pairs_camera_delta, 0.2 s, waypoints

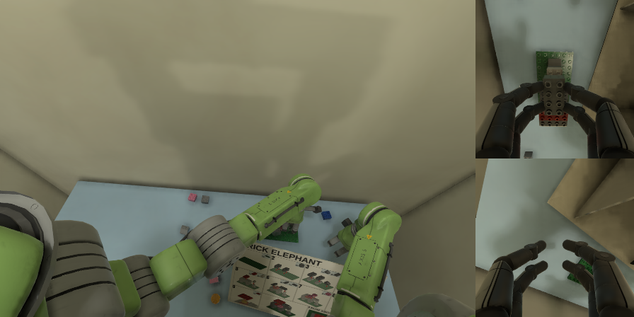R 365 306 763, 0 58 82, -91 33 -24, 24, tips 18 -20 146, 18 20 146, -18 20 146, -18 -19 146. L 188 237 828, -2 58 81, -10 81 -58, 25, tips 18 19 146, 18 -22 146, -18 -21 146, -18 20 146. Base. Camera 929, 0 -58 -81

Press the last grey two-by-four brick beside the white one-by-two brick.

R: position x=-1 y=+0 z=+0 rotation rx=+0.0 ry=+0.1 rz=+0.0 grip=+1 thumb thumb_x=+0 thumb_y=+0 thumb_z=+0 index index_x=+0 index_y=+0 index_z=+0 middle middle_x=+0 middle_y=+0 middle_z=+0 ring ring_x=+0 ring_y=+1 ring_z=+0 | L: position x=+3 y=+1 z=+3 rotation rx=+0.2 ry=+0.4 rz=-0.4 grip=-15 thumb thumb_x=+0 thumb_y=-26 thumb_z=-12 index index_x=+0 index_y=+38 index_z=-19 middle middle_x=+0 middle_y=+36 middle_z=-19 ring ring_x=+0 ring_y=-35 ring_z=-18 | base forward=+0 left=+0 turn_left=+0.0
